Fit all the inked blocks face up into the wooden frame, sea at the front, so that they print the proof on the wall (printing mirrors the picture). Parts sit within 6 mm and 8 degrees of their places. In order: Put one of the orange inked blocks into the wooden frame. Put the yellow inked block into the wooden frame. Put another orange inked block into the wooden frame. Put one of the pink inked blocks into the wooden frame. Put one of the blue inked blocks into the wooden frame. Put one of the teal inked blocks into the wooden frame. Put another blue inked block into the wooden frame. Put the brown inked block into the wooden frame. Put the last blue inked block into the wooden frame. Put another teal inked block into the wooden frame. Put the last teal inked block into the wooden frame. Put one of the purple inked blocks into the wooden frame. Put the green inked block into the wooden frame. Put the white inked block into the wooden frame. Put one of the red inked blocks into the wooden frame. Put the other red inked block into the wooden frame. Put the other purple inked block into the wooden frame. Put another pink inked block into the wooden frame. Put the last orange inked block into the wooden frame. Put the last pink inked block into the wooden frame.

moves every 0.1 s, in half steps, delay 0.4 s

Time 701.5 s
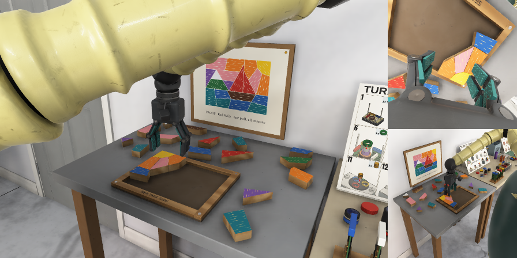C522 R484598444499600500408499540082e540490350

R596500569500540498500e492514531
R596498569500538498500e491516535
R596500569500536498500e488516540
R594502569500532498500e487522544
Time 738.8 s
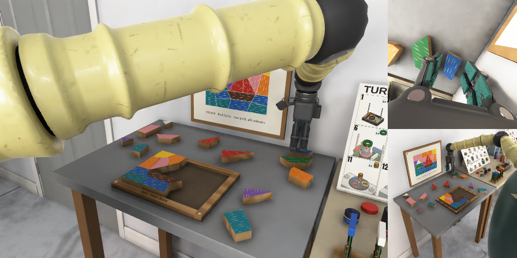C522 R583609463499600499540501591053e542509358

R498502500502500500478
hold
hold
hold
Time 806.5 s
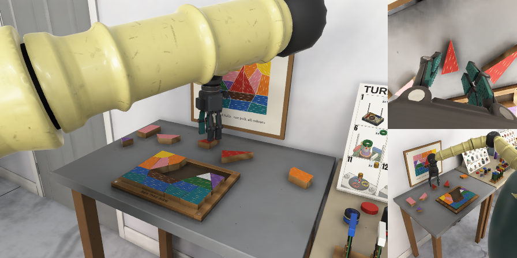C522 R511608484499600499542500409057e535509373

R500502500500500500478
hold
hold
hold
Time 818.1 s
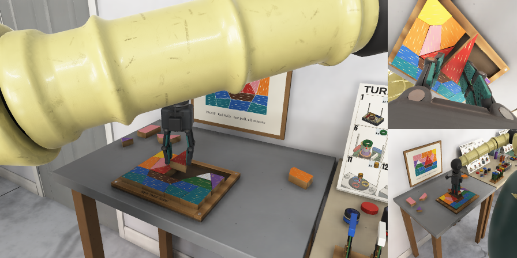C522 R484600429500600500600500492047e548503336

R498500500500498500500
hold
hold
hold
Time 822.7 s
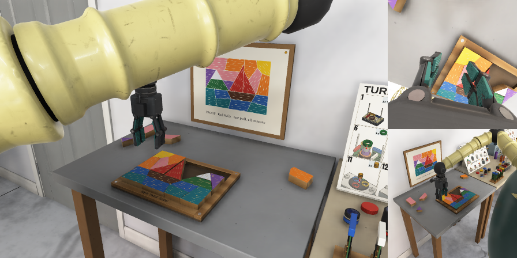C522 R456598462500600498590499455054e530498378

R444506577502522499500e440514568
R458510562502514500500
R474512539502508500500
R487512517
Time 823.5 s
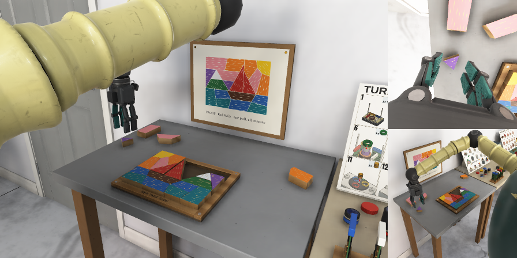C522 R434600492500600497571498429054e506501406

R500500500
hold
hold
hold
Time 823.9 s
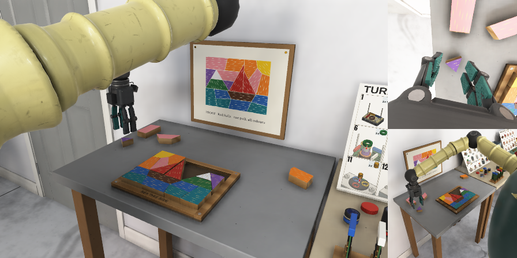C522 R434601492500600498571499430054e506502406

hold
hold
R500500498
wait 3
R502510500
R504520501500502500500
R504528501
R502530500502502500500e503520503
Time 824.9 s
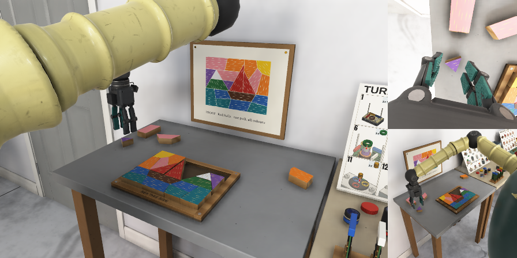C522 R434601492500600498571499430054e506502406

R500526500
R500518500
R500510500
R498502500500500500477
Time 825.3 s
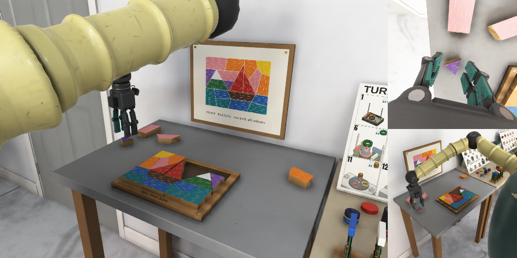C522 R435606492500600498570499429054e506505407

hold
hold
R500500500
hold
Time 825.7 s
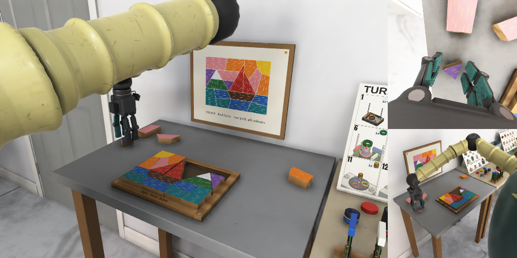C522 R435610492499600499570500429054e506506407

hold
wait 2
R500492500
R500478498
R507460489
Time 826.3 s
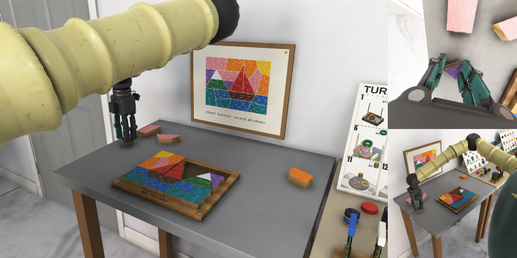C522 R435609492499600499570500429036e506506407

R518450476500502500500e524474471
R541460452500506500500e546476449
R563478429498510500500e561476431
R574490417498512500500e567480420
R574498411498514500500e567484414
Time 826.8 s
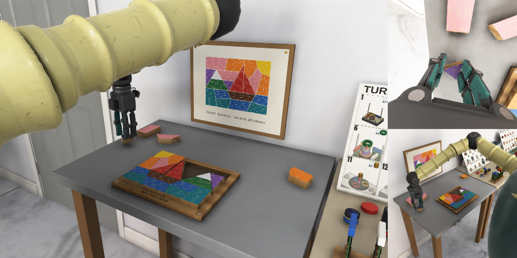C522 R437602490500600499569500428036e509501404

R574500411498516500500e563488411
R576500410498518500500e560492406
R576500410498520500500e557494403
R578500410498518500500e554496398
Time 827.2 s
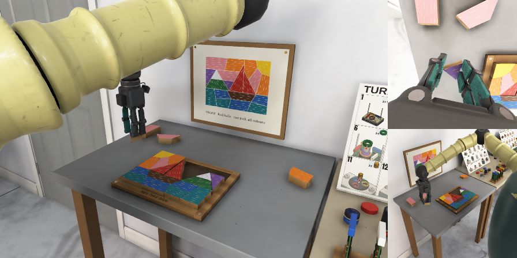C522 R450599475500600499564500423036e523497387

R576500410498518500500e551500395
R576500412498518500500e545504394
R573502413498516500500e539506392
R570502416498512500500e535510391
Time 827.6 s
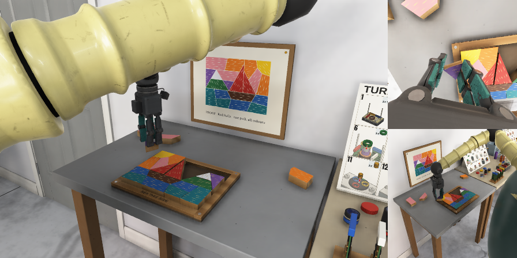C522 R467599455500600499553500415036e536495365

R561502431498510500500e527514408
R547506444
R529508466498504500500
R514506485
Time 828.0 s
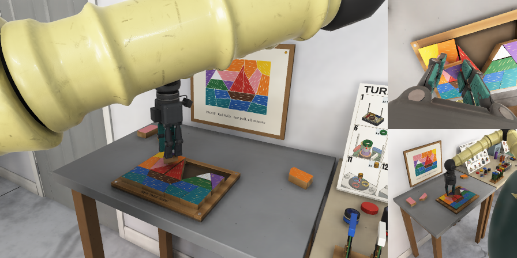C522 R483599436499600499542500409036e546497340

R506504493
R503504497
hold
R500500498
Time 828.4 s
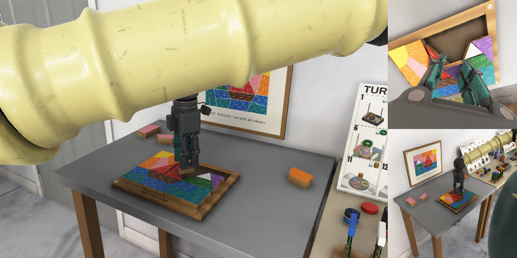C522 R492600426499600499538499407036e548499329

hold
hold
hold
hold
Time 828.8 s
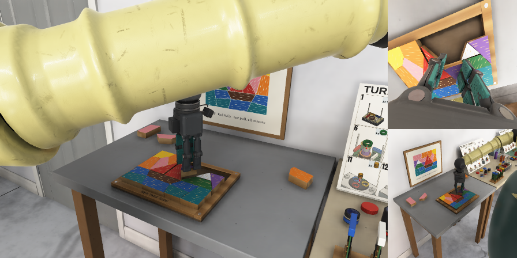C522 R493601425499600499538499407036e549499329

hold
R498500501
hold
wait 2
R498500501
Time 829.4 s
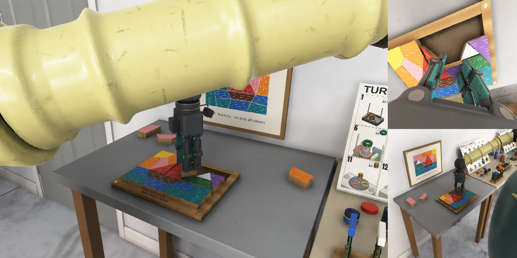C522 R493601425499600499538499407036e549499329

R497502503500498500500
R499504504
R500506502
R498506500
R498506500
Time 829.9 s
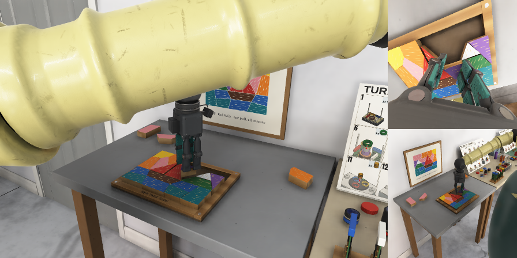C522 R492601425499600499538499408036e549499329

R498506500
R498506500
R496506499
R497506497
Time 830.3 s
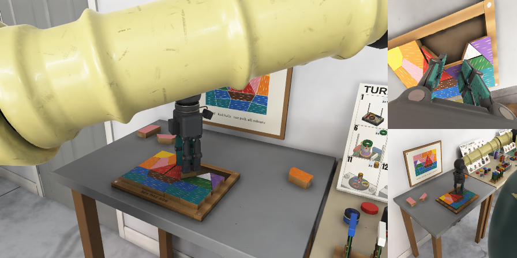C522 R492603426499600499539499408036e549499330

R495506497
R495506497
R497506497
R498506500
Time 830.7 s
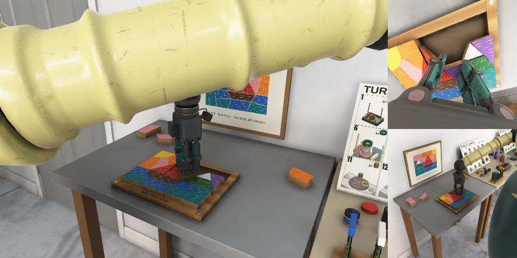C522 R492604425499600499539499408036e549500330

R500506500
R500506500e499508504
R498504500e502510499
hold
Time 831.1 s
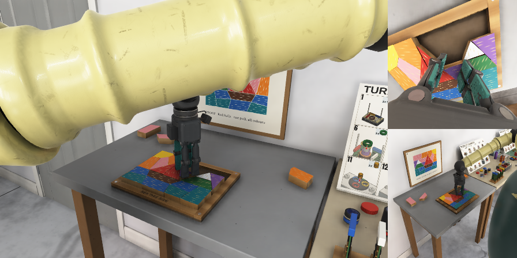C522 R491606425499600499539499408036e549500331

hold
hold
hold
hold
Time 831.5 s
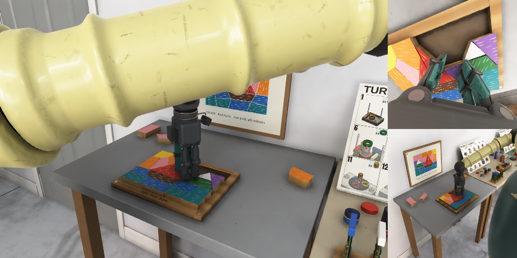C522 R491607425499600499539499408036e549502331

R500500500
hold
hold
R500500500500500500515
R500502500500500500508
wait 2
R498496500
R498486500
R497476505
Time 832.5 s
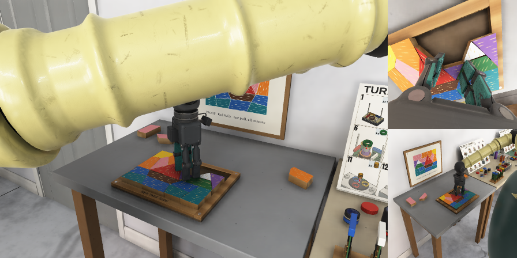C522 R492607425499600499539499408045e549502331

R492464525500504500504
R483456551498510500500
R475468584499518498500e478478581
R467488609500524498503e469488608
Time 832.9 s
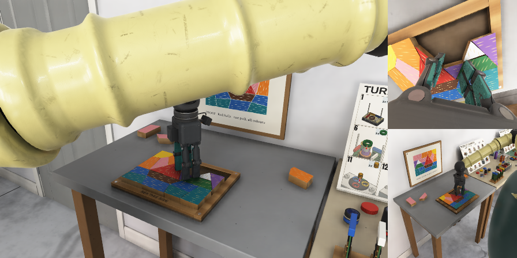C522 R491604425499600499539499408044e549500330

R464498621500528500500e460492618
R463500623500532500500e455494616
R463498623502534500500e449498613
R463498623502534499500e447502606
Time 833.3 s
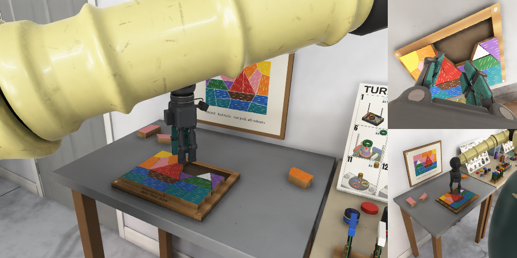C522 R486598442500600498527498404052e544496347

R464500621502532499500e443508603
R465502617502528499500e444510593
R471506600502520500500e447514582
R476510581502514500500e455516563
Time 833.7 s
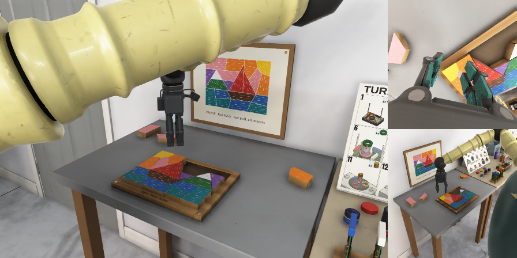C522 R480598465499600497505497400051e532495372

R486512550502510499500e471516542
R493512527
R500510510
R501506502
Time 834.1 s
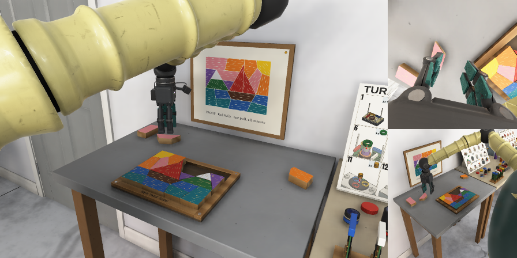C522 R472599491499600497486497401051e520498391

hold
hold
hold
hold
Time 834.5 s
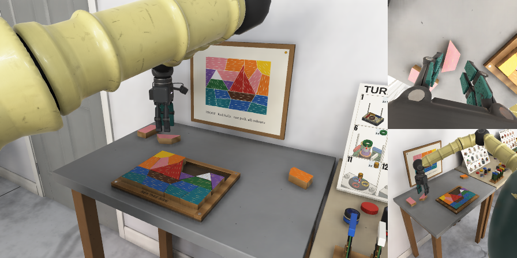C522 R471601494500600498484498401052e518500394

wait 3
R502506500
R504512501502500500500
R502522500
R502528500
R502526500
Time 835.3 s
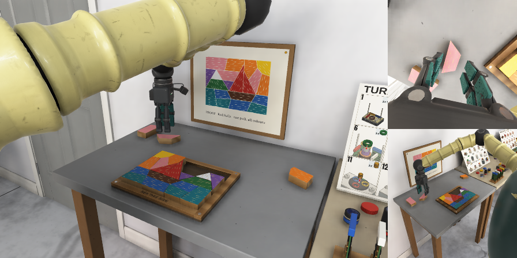C522 R471601495500600498484498401052e518500394

R500520502
R498516500
R498512500
R500506500e505510497
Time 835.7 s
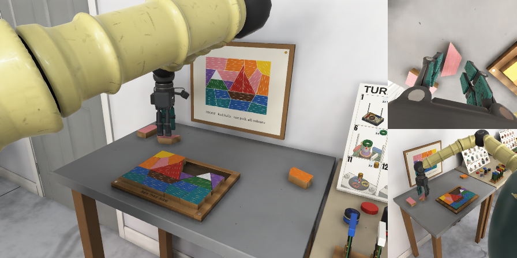C522 R472607495500600499484499401052e518503395

R500502500500500500479
hold
hold
hold
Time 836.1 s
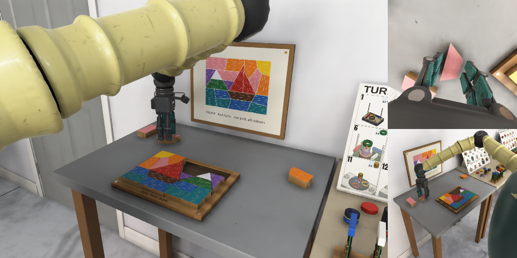C522 R472610495500600499484499401052e518505395

hold
R500498500502500500494
hold
hold
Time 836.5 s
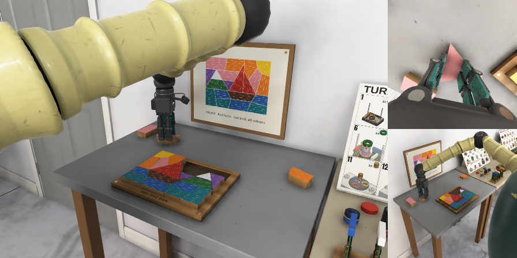C522 R472610495500600499484499401035e519505395

R498488500
R501474496
R506458483498502500500
R512450462498506500500
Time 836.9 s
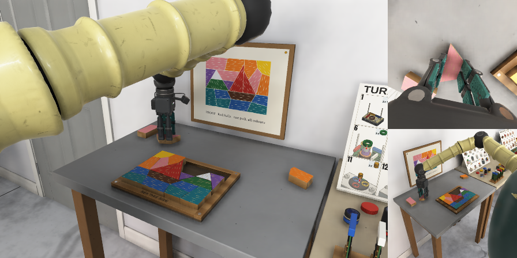C522 R472610495499600500484499401035e519505395

R526460430500510500500e541468436
R537480400500514500500e557478413
R543494385498520501500e557480405
R543500383498524501500e553482402
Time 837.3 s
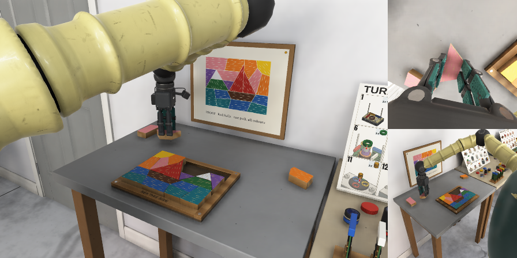C522 R473602491500600499481499402035e521499390

R542500383498524501500e550486397
R544500381496524499500e547492392
R543502383496524499500
R542502389498520500500
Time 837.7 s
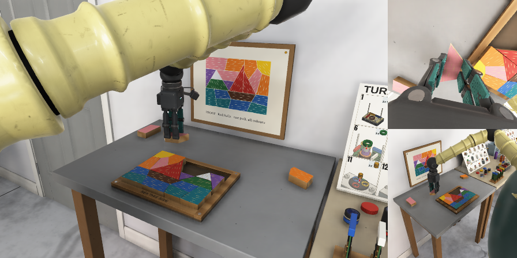C522 R483599464500600500466500406035e533494369

R534504403498516500500e530504404
R528506422498510500500e524512421
R518508451496506499500
R508508475
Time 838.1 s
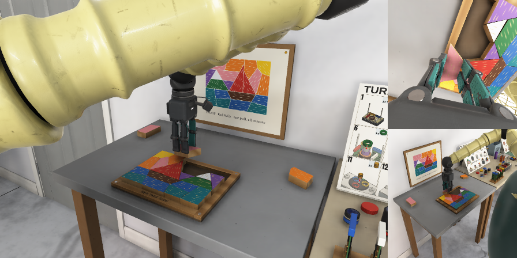C522 R492599442500600500452500412035e543492345

R502506490
R501502494
R501500496
R500500498
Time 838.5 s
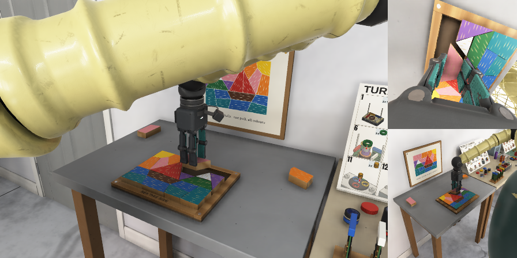C522 R496601430500600498447499415035e546494334

hold
R498500500
hold
hold
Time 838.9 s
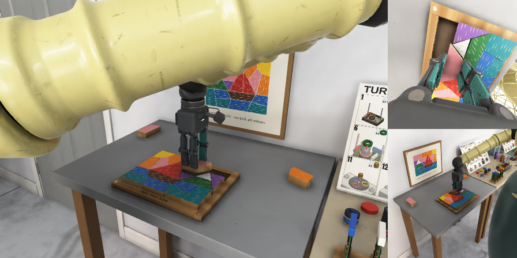C522 R497601429500600498447498415035e547494333

hold
R498500501
R498502501502500500500
R498504501
R498506500
R500506500
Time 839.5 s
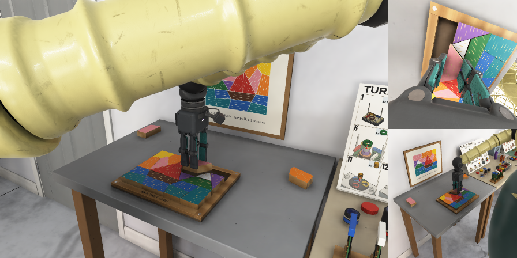C522 R496601429500600498447498415035e547494333

R500506502
R498506500
R497506497
R495506497
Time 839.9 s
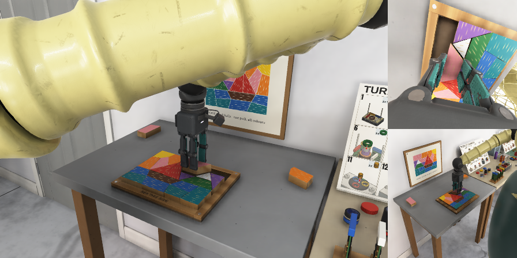C522 R496603429500600499447499415035e547495333

R495506497
R495506497
R495506495
R497508497
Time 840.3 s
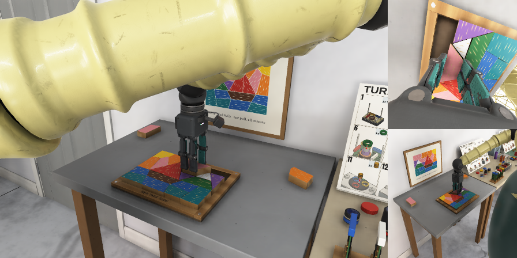C522 R496604429500600499447499415035e547495334

R498510500
R498508500
hold
hold
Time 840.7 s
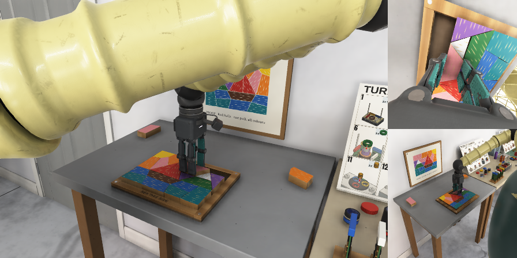C522 R495606428500600499447499415035e547495334

hold
hold
hold
R500498500
hold
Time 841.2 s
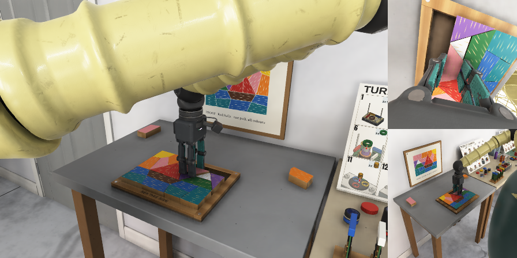C522 R495607428500600499447499415035e547496334

hold
R500500500500500500514
R500500500500500500508
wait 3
R500490500e501502494
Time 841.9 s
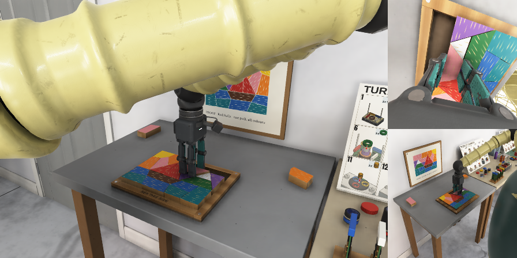C522 R495607428500600499447499415048e547496334

R502478500e503502486
R517466498500502500505e501492478
R540460498500506500507e503490464
R571468497500510500500e508502451
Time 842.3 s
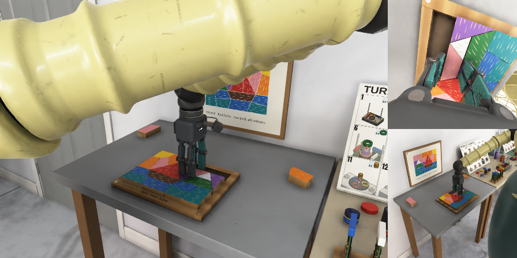C522 R495606428500600499447499415043e547496333

R596482497500512502506
R611494494500514502500
R615500493500518500504e507514456
R614498495500520498500e507518465
